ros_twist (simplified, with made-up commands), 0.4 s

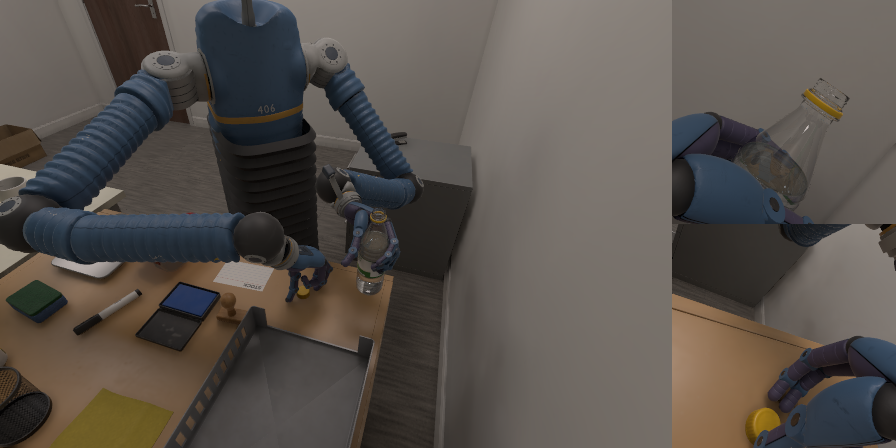R 681 -130 18, 1 -6 -100, -17 98 -6, 53, tips 15 7 144, 23 76 142, 6 75 142, -9 31 71. L 781 -31 158, 78 -58 -22, -60 -80 -3, 45, tips 14 -2 145, 22 -67 142, 5 -57 142, -11 -69 138. Camera 1141 -300 609, -68 38 -63, 47 88 2

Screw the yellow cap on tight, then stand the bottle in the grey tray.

right_twist: {linear: {x: 0.000, y: 0.000, z: -0.002}, angular: {x: 0.00, y: 0.00, z: 0.00}}
right_gripper: {position: 0.046}
right_thumb: {thumb_x: 0.000, thumb_y: 0.012, thumb_z: 0.001}
right_index: {index_x: 0.000, index_y: -0.012, index_z: 0.000}
right_middle: {middle_x: 0.000, middle_y: -0.011, middle_z: -0.001}
right_ring: {ring_x: 0.000, ring_y: 0.000, ring_z: 0.000}
left_twist: {linear: {x: 0.000, y: 0.000, z: 0.000}, angular: {x: 0.00, y: 0.00, z: 0.00}}
left_gripper: {position: 0.030}
left_thumb: {thumb_x: 0.000, thumb_y: 0.000, thumb_z: 0.000}
left_index: {index_x: 0.000, index_y: 0.000, index_z: 0.000}
left_middle: {middle_x: 0.000, middle_y: 0.000, middle_z: 0.000}
left_ring: {ring_x: 0.000, ring_y: 0.000, ring_z: 0.000}
